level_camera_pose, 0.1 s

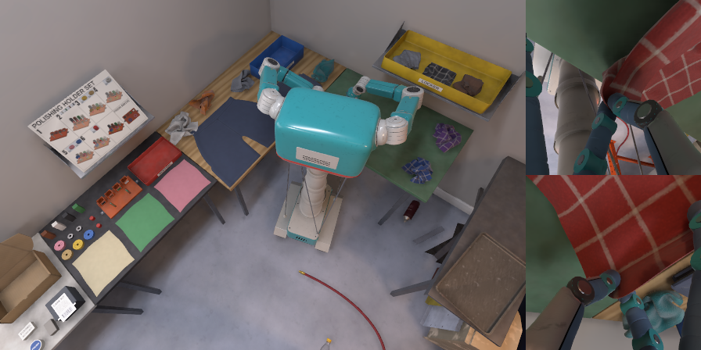R 428 1440 1248, -15 92 37, -65 -37 66, 0, tips 0 -2 124, 75 0 122, 0 9 126, -75 0 122. L 241 1444 1088, 21 97 -11, 69 -7 72, 0, tips 0 3 124, 83 0 119, 0 -5 127, -83 0 119. Base. Camera 2350, -7 89 45, 100 8 0
R607860562485592537435463566000t500500500i500500500m500500500r500500500 L560861522521597489569493572000t500500500i500500500m500500500r500500500 B500500500

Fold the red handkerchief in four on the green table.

R603863565483590539435460564000t500514491m500476485 L557864525519598489570494571000t500486491i502500499m500524486r499500498
